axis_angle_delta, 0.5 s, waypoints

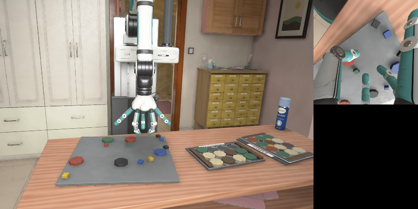R 455 18 68, 0 1 -100, 100 -1 0, 54, tips 0 -35 147, 111 -36 131, 21 28 147, -21 28 147, -113 -36 129. Base. Camera 1347 -52 412, -96 13 -26, 13 99 4

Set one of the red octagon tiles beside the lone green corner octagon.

position: -2.2 -5.4 -0.8; rotation: -0.09 0.04 -1.00 4.0; gripper: 5.4; thumb: 0.0 0.0 0.0; index: 0.3 -0.1 -0.3; middle: 0.0 0.0 0.0; ring: 0.0 0.0 0.0; little: 0.1 0.0 0.0
base: 0.0 0.0 0.0
